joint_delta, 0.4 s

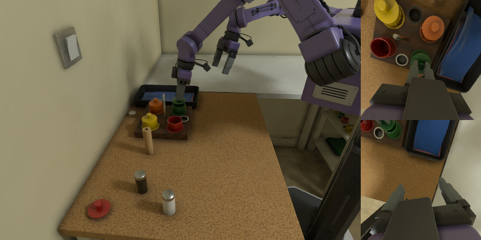R joints 103 19 82 96 -61 -80 43, 495 58 163, 17 26 -95, 84 -55 0, 92. L joints 141 -12 -11 101 25 -39 40, 547 288 102, 15 14 -98, 66 -75 0, 17. Torso joints 727. Base. Camera 8 932 532, 54 -64 -55, -78 -63 -3

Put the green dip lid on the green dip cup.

L493501499496500503499497 B500500500
